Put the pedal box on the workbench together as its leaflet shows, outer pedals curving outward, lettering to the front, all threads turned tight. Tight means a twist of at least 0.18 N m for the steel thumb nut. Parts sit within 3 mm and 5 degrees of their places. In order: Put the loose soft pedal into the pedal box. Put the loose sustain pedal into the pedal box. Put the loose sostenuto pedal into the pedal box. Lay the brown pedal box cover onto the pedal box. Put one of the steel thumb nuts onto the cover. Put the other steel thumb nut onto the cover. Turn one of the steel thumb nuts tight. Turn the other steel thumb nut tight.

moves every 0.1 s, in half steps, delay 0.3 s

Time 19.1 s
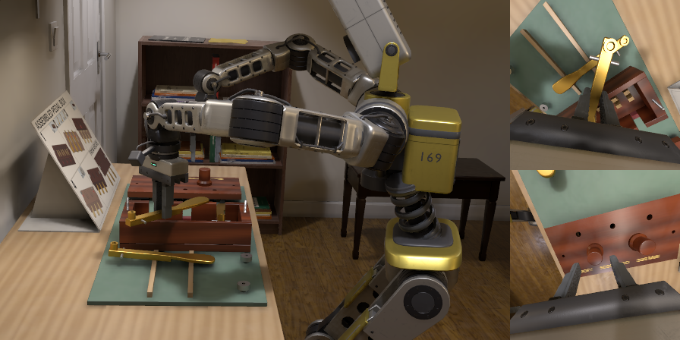C518 R471638692500600500400500493053e534563722 L455638586500600499426501567018e501572531

L475502581501438502500e477502580
L476504572501444502500e483504574
L484508549503462501500
L492510528503480501500
L497506509502492499500
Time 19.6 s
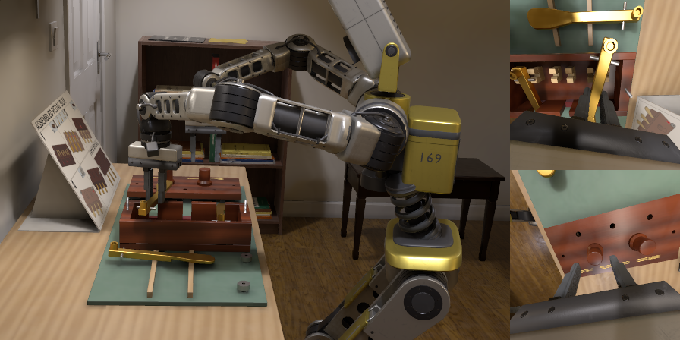C518 R471638693500600500400500493053e534563722 L448639608500600499401500513018e492571553

L501500502500498500500
hold
L500496500
hold
L502506499502500499500
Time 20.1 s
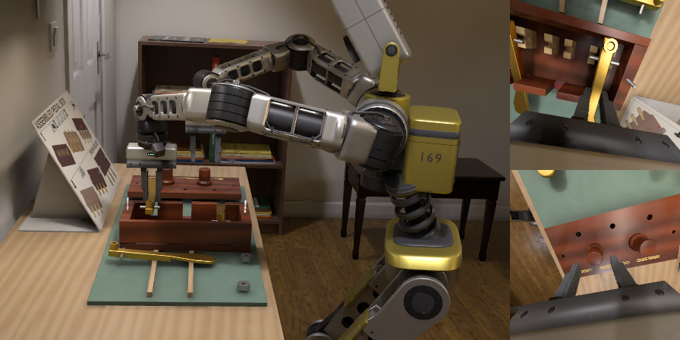C518 R471638692500600500400500493053e534563722 L446641616500600499400500493018e490573561

L504516499
L504528499503500501500
L500534500
L499530498
L500520500
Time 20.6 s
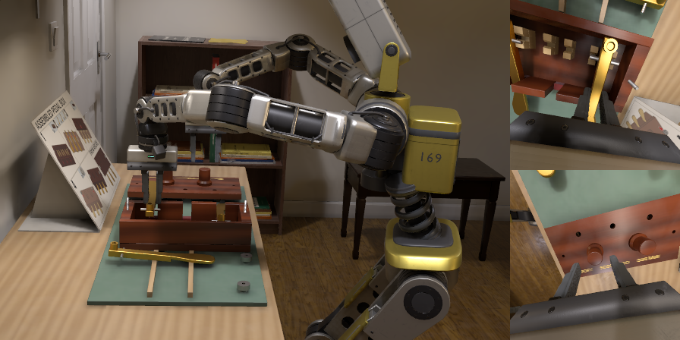C518 R472638693500600500400500493053e534563722 L446643616500600500400500493018e490574561

L500514500
L500512500
L500510500
L500508500
L500504500
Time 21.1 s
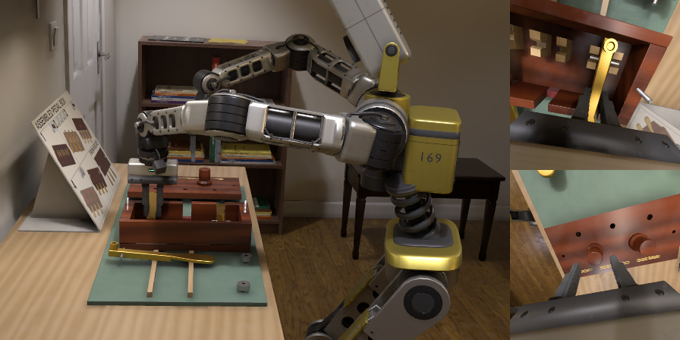C518 R472638693500600500400500493053e534563722 L446651616500600500400500493018e490578560

hold
hold
L500502500500500500516
hold
hold
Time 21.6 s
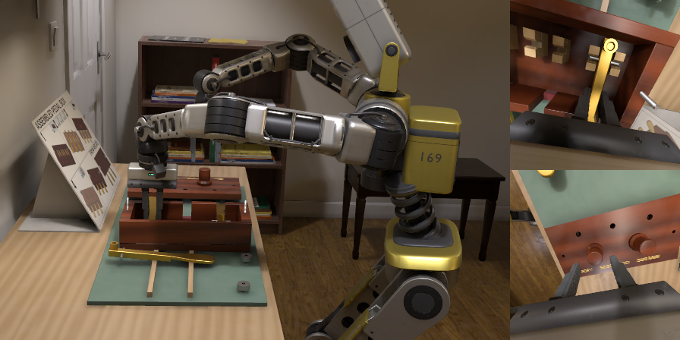C518 R472638693500600500400500493053e534563722 L446653616500600500400500493018e489579561

hold
L502494499e502490499
L502480499e502484499
L501458497500504500500e505476494
L501434489500512500500e508468485
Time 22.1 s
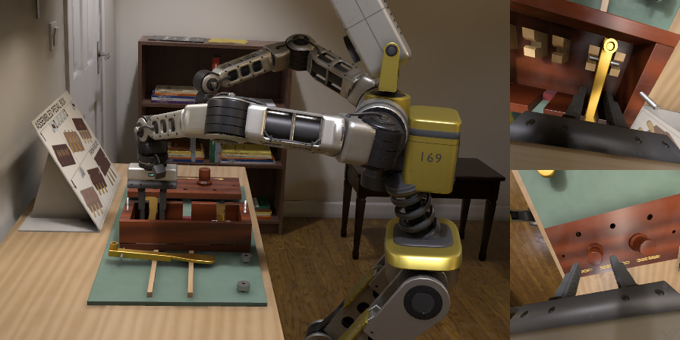C518 R472638692500600500400500493053e534563722 L446653615500600500400500493034e489579561

L504436472498530501500e510472470
L506460446497558499500e512484450
L509486428496576499500e515492439
L509496422496582501500e519498431
L509500422496582501500e521500433
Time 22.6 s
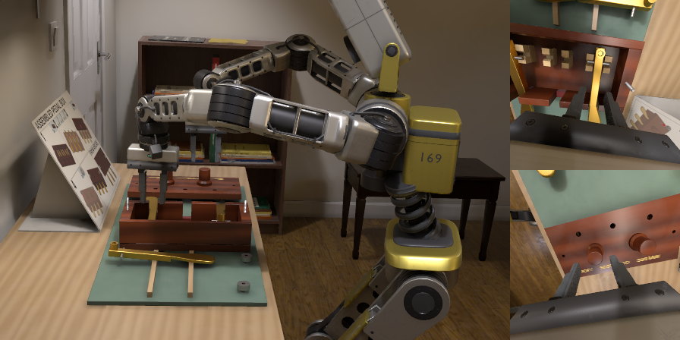C518 R472638693500600500400500493053e534563722 L447640611499600499400499509034e491573557

L508500424496582501500e525502433
L508504424497584503500e528504435
L508508424497584503500
L509516428497578503500
L507528435499572503500
